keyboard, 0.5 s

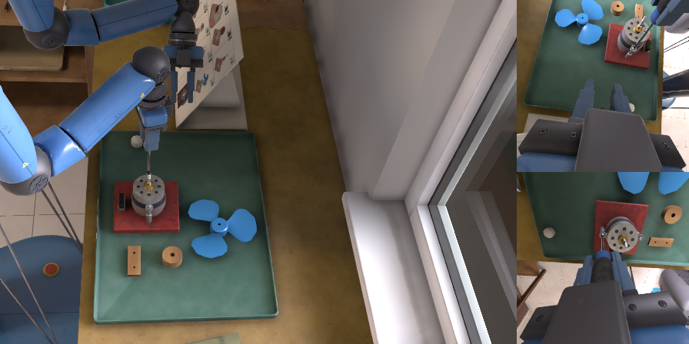R -91 1192 1043, -1 100 0, 36 0 -93, 28. L -27 1210 1201, 7 74 -66, -100 0 -10, 28. Base. Camera 1399, 10 77 63, 99 -13 0

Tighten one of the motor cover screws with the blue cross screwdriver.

R> a1 r3 w2 e26 x28
